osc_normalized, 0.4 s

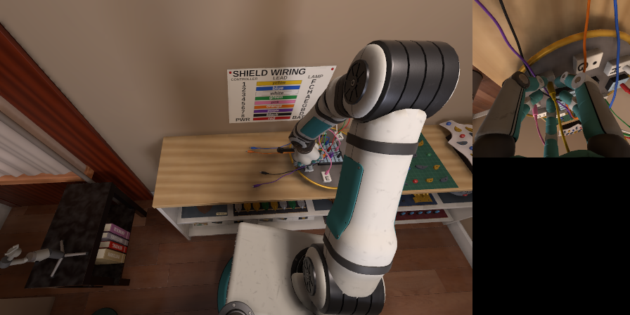R 523 -32 95, 22 -34 -91, 51 -76 40, 29, tips 0 -23 147, 22 -7 147, 13 18 146, -13 18 147, -22 -7 147. Base. Camera 11 198 864, 53 9 -85, 16 -99 0

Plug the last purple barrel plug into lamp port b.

[-0.185, 0.282, 0.039, 0.000, 0.000, 0.000, 0.56, 0.000, -0.009, -0.001, 0.007, -0.002, -0.002, 0.013, 0.013, 0.000, -0.013, 0.011, -0.002, -0.010, -0.006, -0.004, 0.000, 0.000, 0.000]
